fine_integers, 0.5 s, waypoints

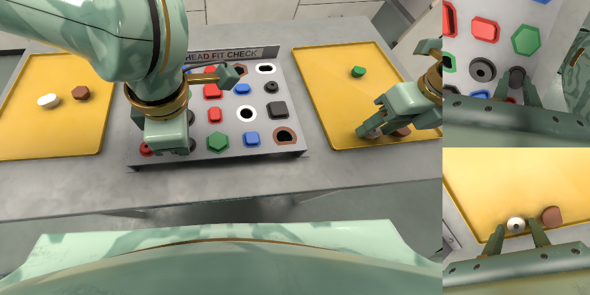R 367 -344 28, 1 0 -100, 6 -100 0, 48. L 337 65 61, 0 0 -100, -100 -7 0, 26. Base. Head -2 66. Camera 189 -2 357, 41 -2 -91, -4 -100 0
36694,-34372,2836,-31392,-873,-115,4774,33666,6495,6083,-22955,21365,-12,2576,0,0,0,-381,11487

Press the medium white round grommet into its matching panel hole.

36751,-34402,2630,-31394,-871,-198,15,33631,6500,6403,-23002,21412,70,74,-6,-4,-2,-383,11485
